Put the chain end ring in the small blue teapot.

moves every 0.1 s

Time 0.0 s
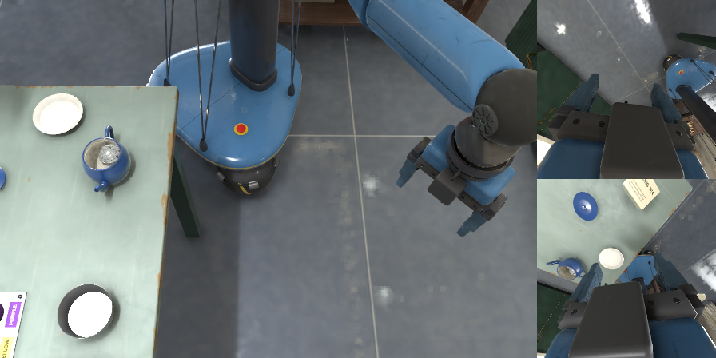C564 R361666393500600500429500570094e391609467 L559655319500600500429500570094e527606391

L500500500500500500460
L497500501500500500460
L492501503500499500460
L482504505500497500460
L472506507500496500460
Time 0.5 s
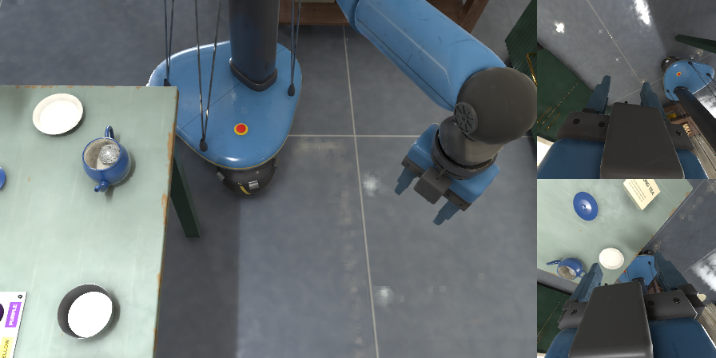C564 R361666393500600500428500570094e391608467 L555655319500600500427500568055e524609392

L462509510500494500460
L454511512500493500471
L449513514500492500500
L448513515500492500500
L449512515500492501500
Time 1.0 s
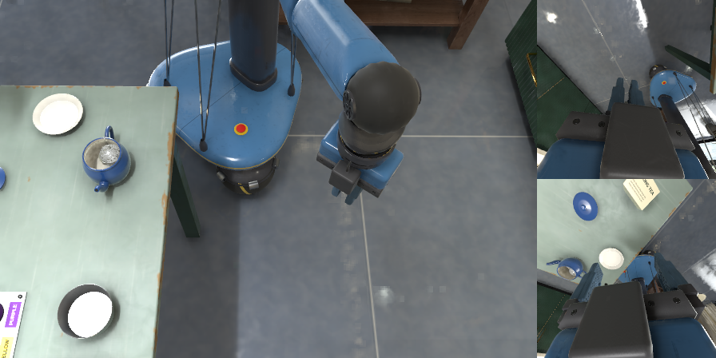C564 R360666393500600500429500570094e390608467 L527662326501600499418501557012e510623401

L450512515501492501500
L450513515501492500500
L449513516500493500500
L449512517500493501500
L450512517500492501500
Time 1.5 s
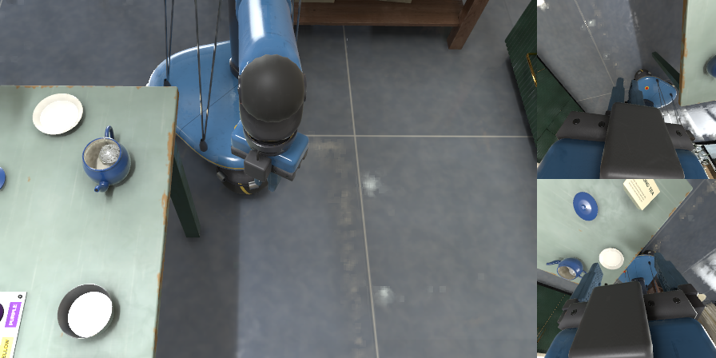C564 R361666393500600500429500570094e391608467 L498669334500600500410500544012e498632411

L450512518500492500500
L450512518500492500500
L451513519500492501500
L452513521500492501500
L452512522501492501500
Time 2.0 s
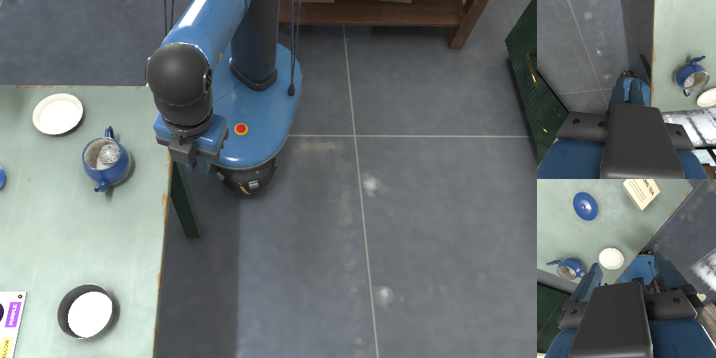C564 R361666393500600500429500570094e391608467 L471677345501600500404501529012e488637420

L452512523500493501500
L453513525500493500500
L454513526500492500500
L455514526500492501500
L456516526500492501500
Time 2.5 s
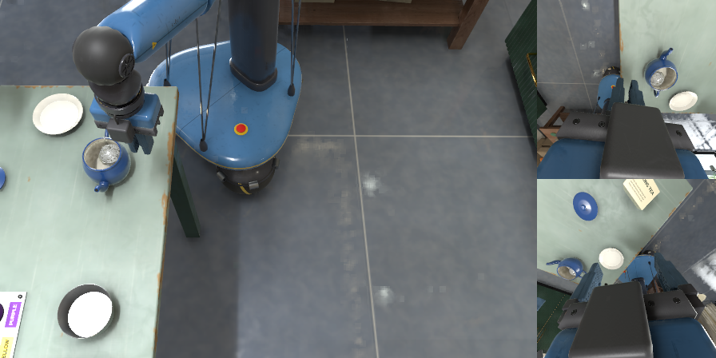C564 R360666393500600500429500570094e391608467 L444684358500600500401501514012e480639428

L458517524500493501500
L461518522500493501500
L466518520500494500500
L472516517500495500500
L478514514501496501500
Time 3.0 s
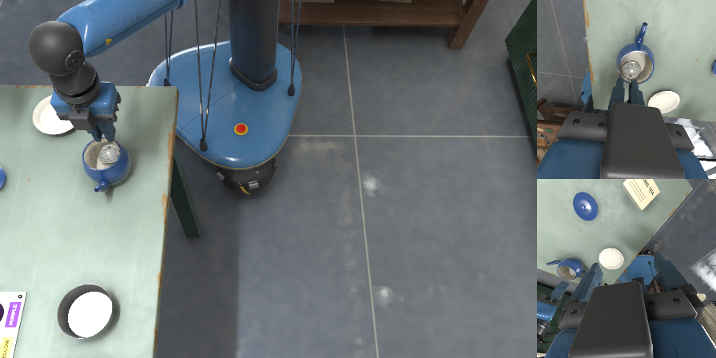C564 R360666393500600500429500570094e391608467 L425694369501600500400501503012e474639432

L483511510500497501500
L488508507500497501500
L493505505
L497503502
hold
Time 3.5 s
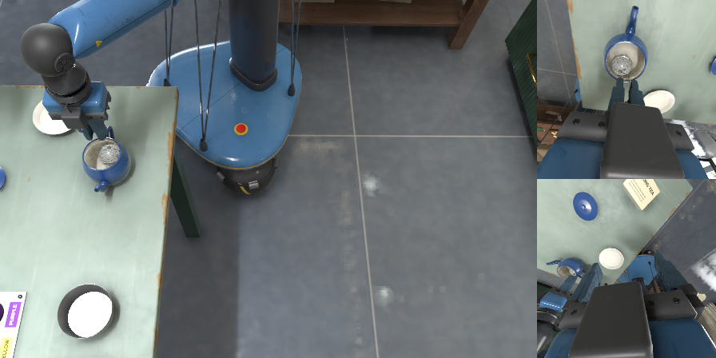C564 R361666393500600500429500570094e391608467 L420698371500600500400500499012e472639432

hold
L500500501500500500497
L502502502
L503505503
L504508503
L504509502
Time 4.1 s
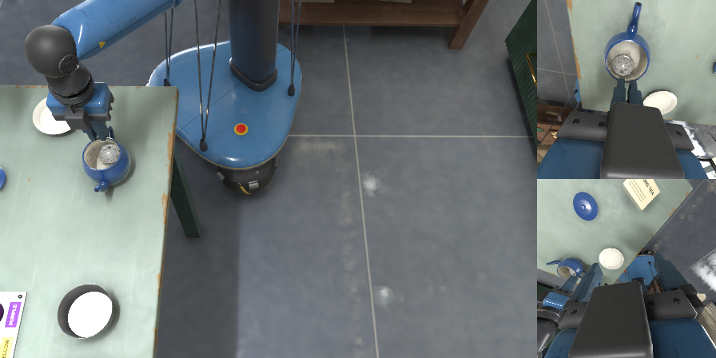C564 R361666393500600500429500570094e390608467 L421700372500600500400500499008e473640433

L502508501
L501507501
L500504501
L500502500
hold
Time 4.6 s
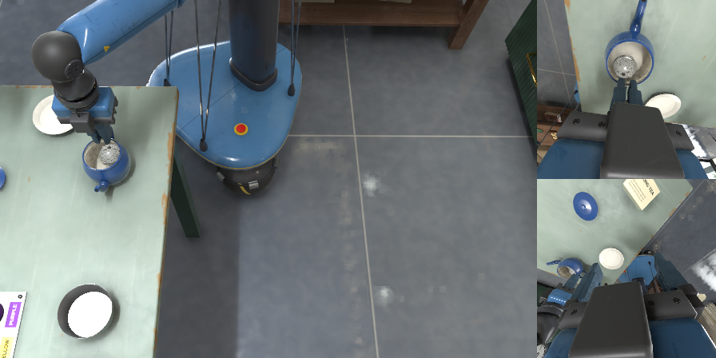C564 R361666393500600500428500570094e391608467 L422703373500600500400500499008e473640434

hold
hold
hold
hold
hold
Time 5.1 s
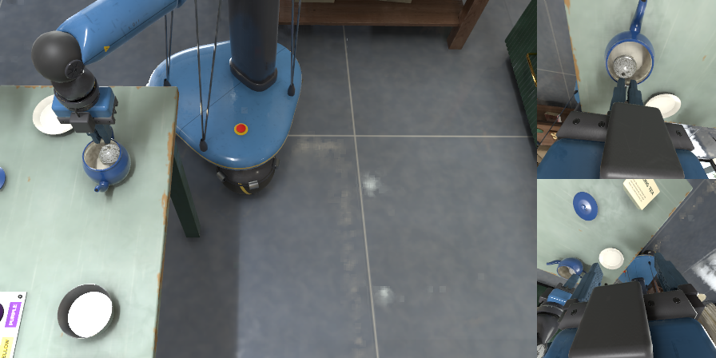C564 R361666393500600500429500570094e391608467 L422703373500600500400500499008e473640434

hold
L500501500
L500500500500500500497
hold
hold
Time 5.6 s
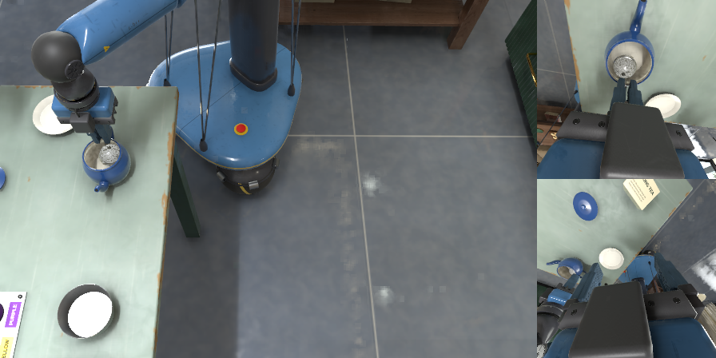C564 R361666393500600500429500570094e390608467 L422703373500600500400500499008e473640434

hold
hold
hold
L500499500
L500495500
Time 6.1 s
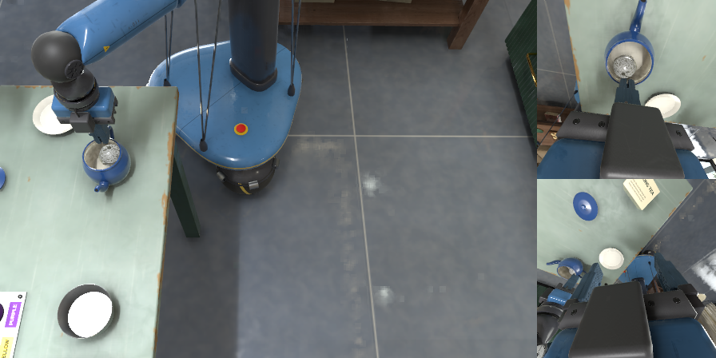C564 R361666393500600500429500570094e390608467 L422703373500600500400500499001e473640434

L500489500
L500479501
L500471499
L500471492
L500477484
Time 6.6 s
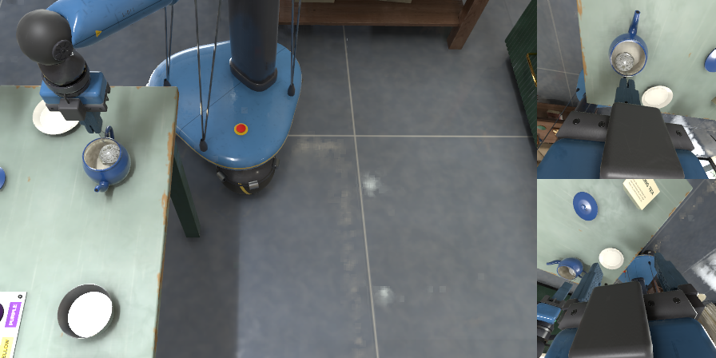C564 R361666393500600500429500570094e390608467 L422690370500600500400500499001e473639433

L499487478
L499496476
L499500482
L499500490
L500499496
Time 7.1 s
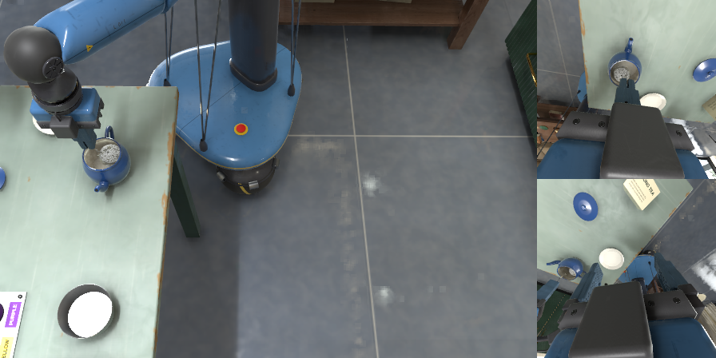C564 R360666392500600500429500570094e390608467 L421688361500600501400500499001e469635425

L500499499499500500500
hold
hold
hold
hold
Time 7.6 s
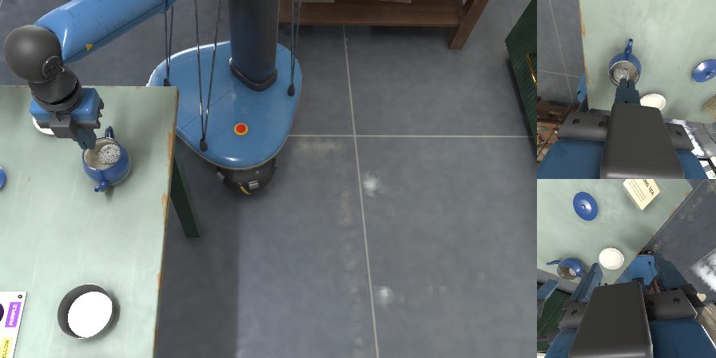C564 R361666393500600500429500570094e391608467 L421688361500600500400500499001e469635425

hold
hold
hold
hold
hold
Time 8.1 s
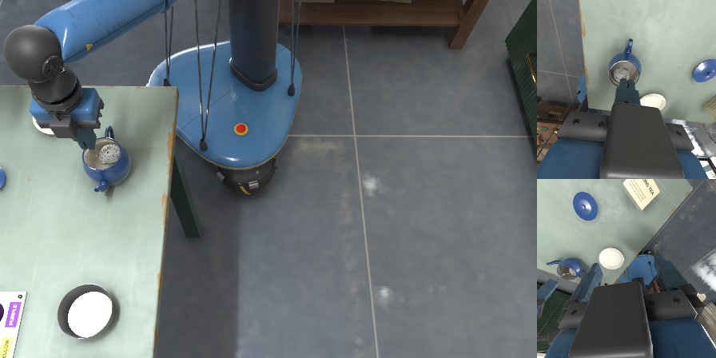C564 R361666393500600500429500570094e390608467 L421688361500600500400500499001e469635425

hold
hold
hold
hold
hold
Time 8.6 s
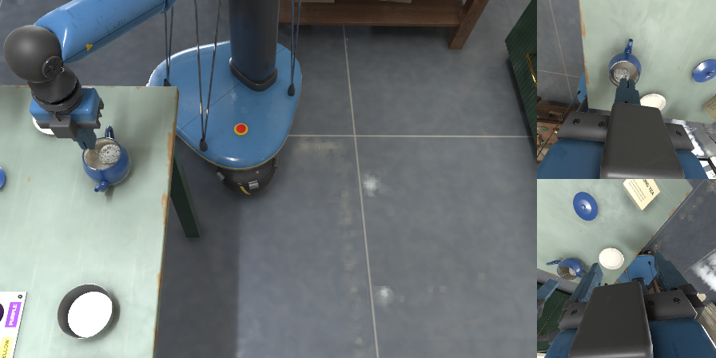C564 R361666393500600500429500570094e390608467 L421688361500600500400500499001e469635425

hold
hold
hold
hold
hold
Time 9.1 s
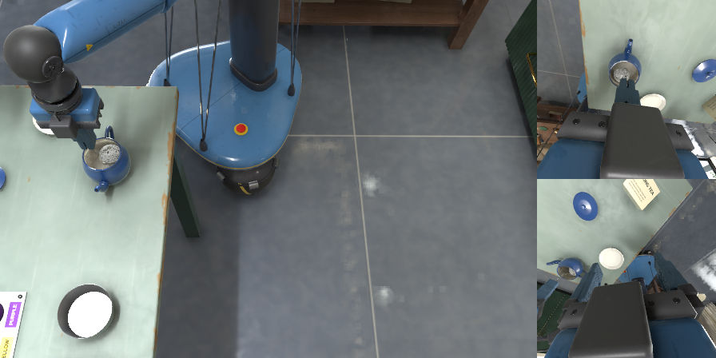C564 R361666393500600500429500570094e390608467 L421688361500600500400500499001e469635425

hold
hold
L501503500
L501507500
L501514500
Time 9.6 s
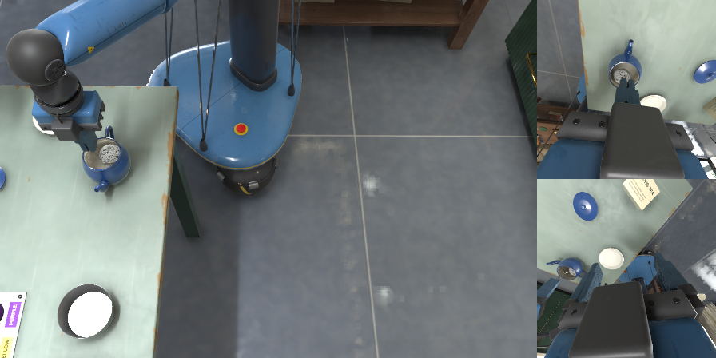C564 R361666393500600500429500570094e390608467 L422690361500600500400500499001e469635425

L500520500
L500523500
L501522500
L501518500
L501514500
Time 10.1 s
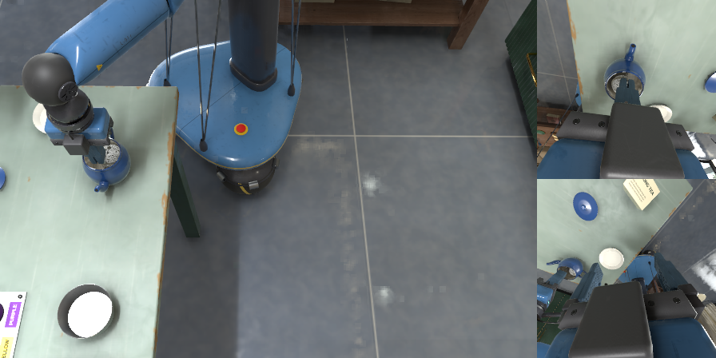C564 R360666393500600500429500570094e390608467 L422701361500600500400500499001e469635425

L500510500
L500506501
hold
hold
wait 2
L500500500500500500510
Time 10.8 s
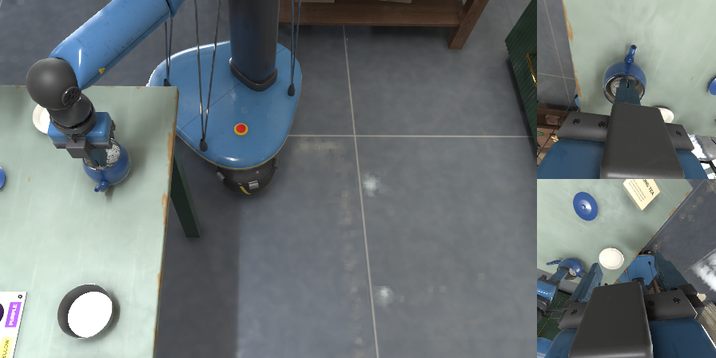C564 R361666393500600500429500570094e390608467 L422704361500600500400500499001e469635425

hold
hold
hold
L501495500
L501487500
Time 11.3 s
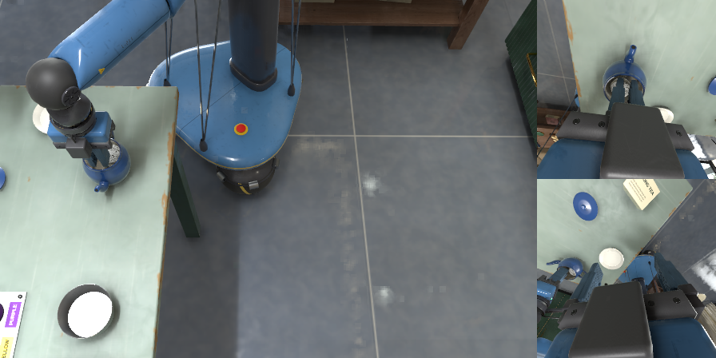C564 R360666393500600500429500570094e390608467 L422704361500600500400500499011e469635425

L500478502
L500469504
L500465508500500500538
L500465513
L500472514
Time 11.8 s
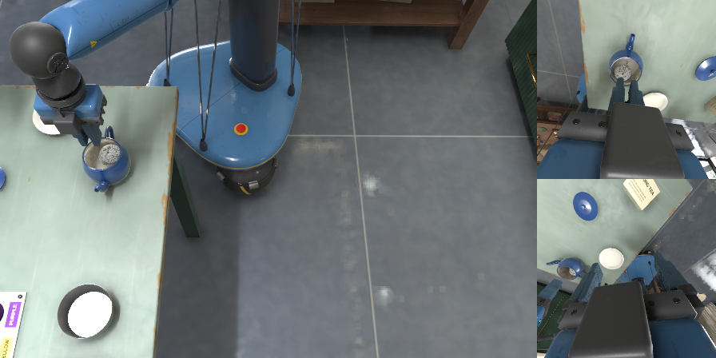C564 R361666393500600500429500570094e390608467 L422687364500600499400500499017e471637428

L501481510
L501490506
hold
hold
hold
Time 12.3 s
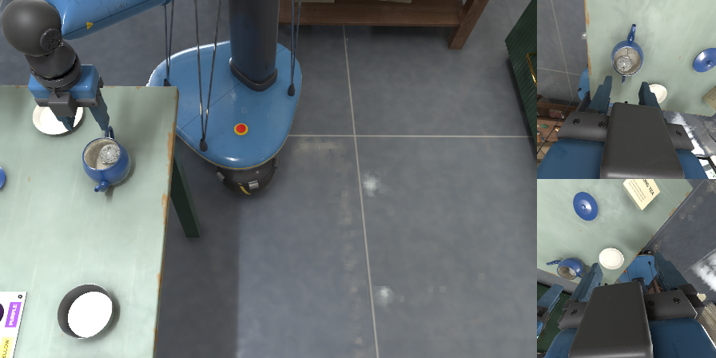C564 R361666393500600500429500570094e390608467 L422682367500600499400500499049e471638429

hold
hold
hold
hold
L500499500
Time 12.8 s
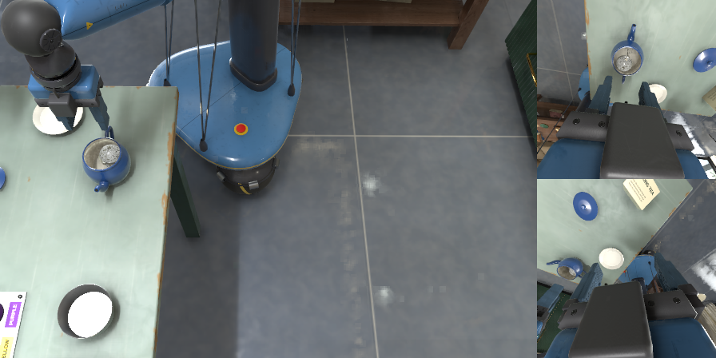C564 R361666393500600500429500570094e390608467 L422682367500600500400500499049e471638429

hold
hold
hold
hold
hold
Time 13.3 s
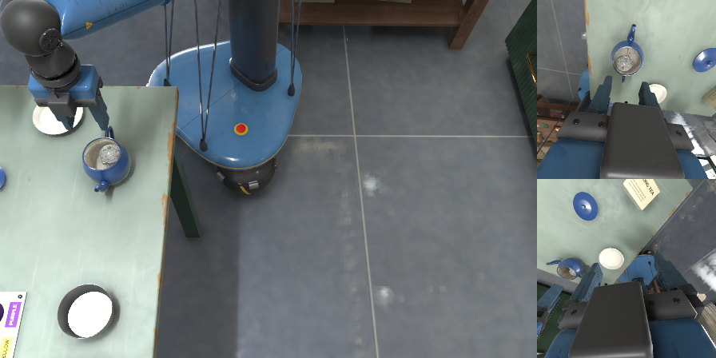C564 R361666393500600500429500570094e390608467 L422682367500600500400500499049e471638429

hold
hold
hold
hold
hold
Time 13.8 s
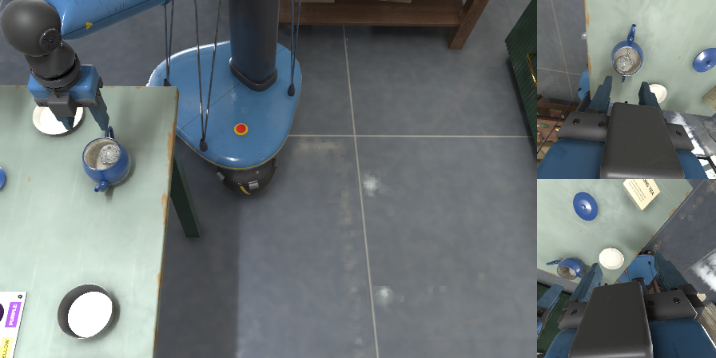C564 R361666393500600500429500570094e390608467 L422682367500600500400500499049e471638429

hold
hold
hold
hold
hold
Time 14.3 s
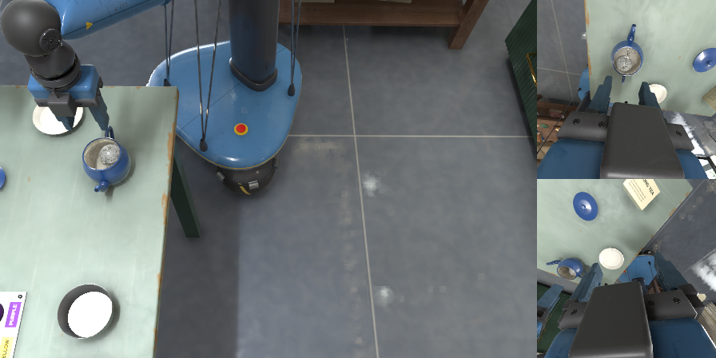C564 R361666393500600500429500570094e390608467 L422682367500600500400500499049e471638429

hold
hold
hold
hold
hold
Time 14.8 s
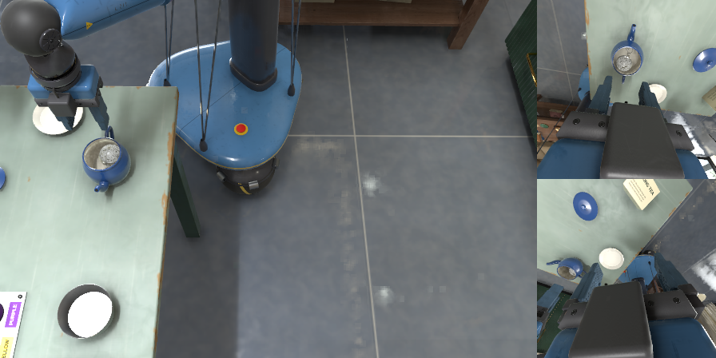C564 R361666393500600500429500570094e390608467 L422682367500600500400500499049e471638429

hold
hold
hold
hold
hold
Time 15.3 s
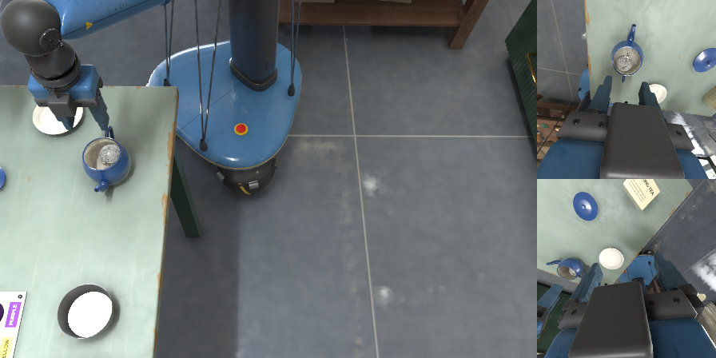C564 R361666393500600500429500570094e390608467 L422682367500600500400500499049e471638429

hold
hold
hold
hold
hold
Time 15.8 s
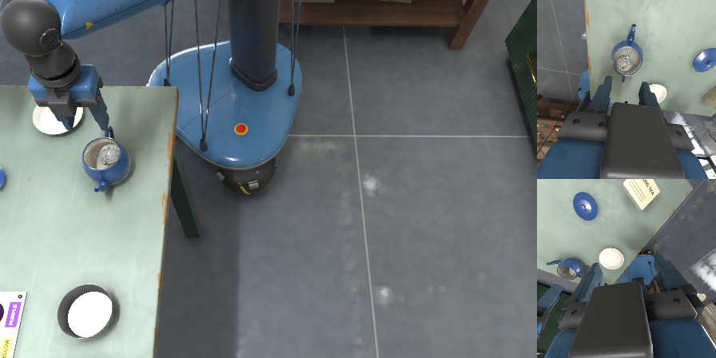C564 R361666393500600500429500570094e390608467 L422682367500600500400500499049e471638429

hold
hold
hold
hold
hold
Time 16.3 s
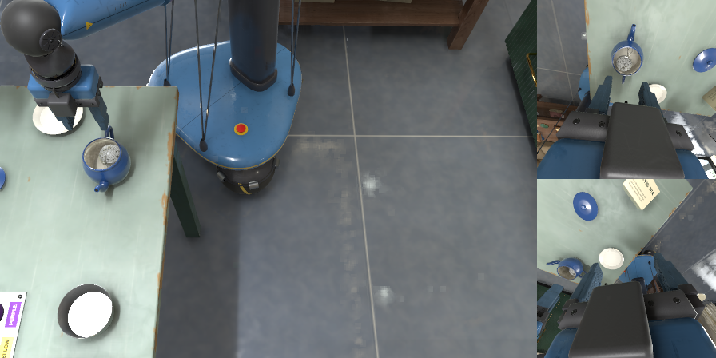C564 R361666393500600500429500570094e390608467 L422682367500600500400500499049e471638429

hold
hold
hold
hold
hold
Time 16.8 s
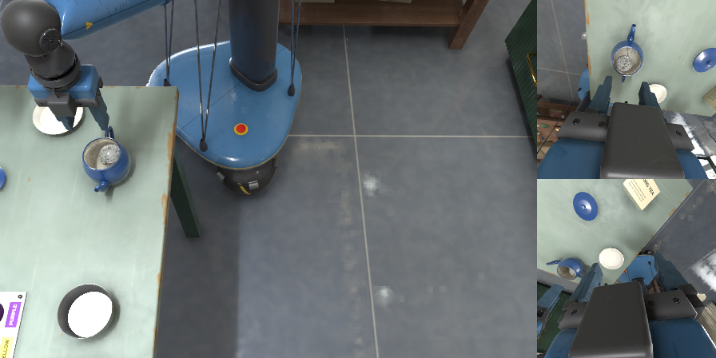C564 R361666393500600500429500570094e390608467 L422682367500600500400500499049e471638429

hold
hold
hold
hold
hold
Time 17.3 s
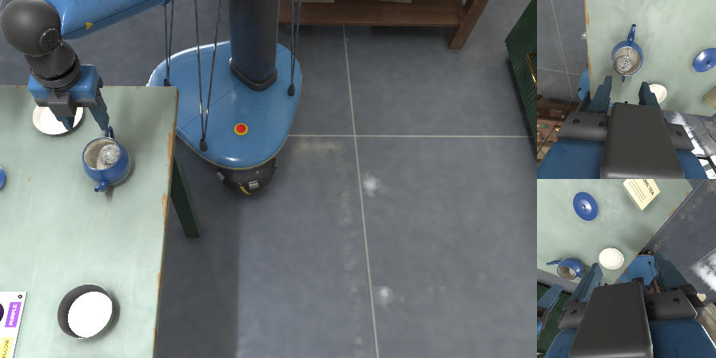C564 R361666393500600500429500570094e390608467 L422682367500600500400500499049e471638429

done
